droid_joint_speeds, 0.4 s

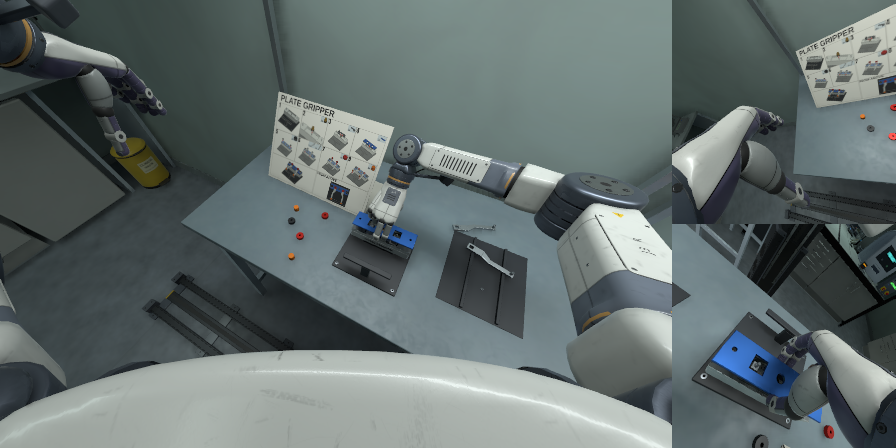R joints 74 33 -89 80 114 -89 -109, 486 -135 91, 2 3 -100, -88 47 -1, 47, tips 15 14 124, 24 76 125, 6 76 125, -10 42 56, -22 42 51. L joints 63 59 -18 119 70 -113 37, 472 337 413, 0 0 -100, -100 0 0, 96, tips 15 12 123, 21 -106 124, 4 -106 125, -13 -107 122, -28 -104 102. Torso joints 777. Camera 123 1 627, 58 1 -82, 1 -100 0

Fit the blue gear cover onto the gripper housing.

[-0.04, -0.01, 0.00, -0.04, -0.03, 0.02, -0.04, 0.67, 0.000, 0.000, 0.000, 0.000, 0.000, 0.000, 0.000, 0.000, 0.000, 0.000, 0.000, 0.000, 0.000, 0.000, 0.000, 0.00, 0.00, 0.00, 0.00, 0.00, 0.00, 0.00, 0.00, 0.000, 0.000, 0.000, 0.000, 0.000, 0.000, 0.000, 0.000, 0.000, 0.000, 0.000, 0.000, 0.000, 0.000, 0.000, 0.000]
